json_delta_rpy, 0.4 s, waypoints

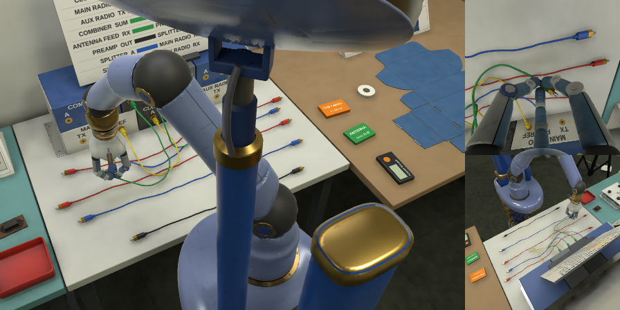R 466 214 80, 4 4 -100, 67 74 6, 7, tips 0 -14 149, 11 1 145, -10 1 145. Base. Camera -390 350 1024, 59 -34 -73, -49 -87 2

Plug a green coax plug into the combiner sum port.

{"arm": {"position": {"x": -21.0, "y": 15.4, "z": -36.3}, "rotation": {"roll": -0.7, "pitch": 0.8, "yaw": 11.2}, "grip": 0.00, "thumb": {"thumb_x": 0.0, "thumb_y": 0.7, "thumb_z": -1.0}, "index": {"index_x": -11.1, "index_y": -2.0, "index_z": -5.7}, "middle": {"middle_x": 10.9, "middle_y": -2.3, "middle_z": -5.7}}, "base": {"forward": -0.1, "left": 0.0, "turn_left": 0.0}}
